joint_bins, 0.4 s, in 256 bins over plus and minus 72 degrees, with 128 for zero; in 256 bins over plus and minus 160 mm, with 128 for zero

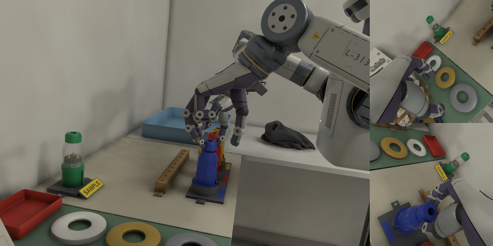R joints 113 12 -106 114 68 -60 80, 452 94 936, 1 0 -100, 85 53 0, 35, tips 15 21 124, 24 71 126, 7 71 125, -10 43 56, -22 41 51. L joints 112 95 -85 124 94 -78 16, 416 385 1034, 0 0 -100, -97 26 0, 59, tips 15 -10 124, 24 -84 126, 6 -84 126, -10 -40 66, -21 -39 60. Torso joints 600. Camera 374 938 1171, 17 -96 -21, -98 -20 9

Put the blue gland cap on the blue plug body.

128 107 131 113 144 85 188 53 128 127 129 128 128 128 128 129 129 128 128 128 128 128 128 128 127 128 128 128 128 129 157 128 128 128 128 128 128 128 128 128 128 128 128 128 128 128 127
